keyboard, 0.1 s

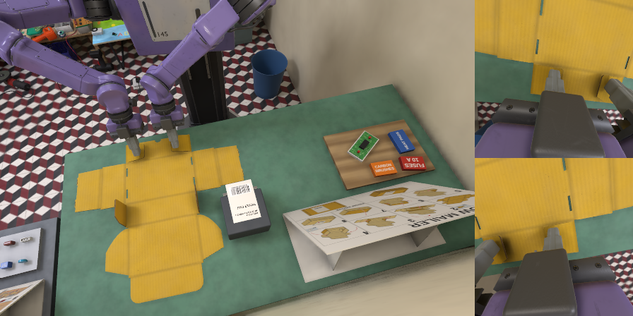R -349 748 417, 8 91 -42, -98 0 -18, 0. L -221 741 442, 8 91 -42, -98 0 -17, 0. Camera 779, -2 89 46, 100 2 0

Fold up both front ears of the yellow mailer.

R> a1 r14 s1 L> d10 r14 s6
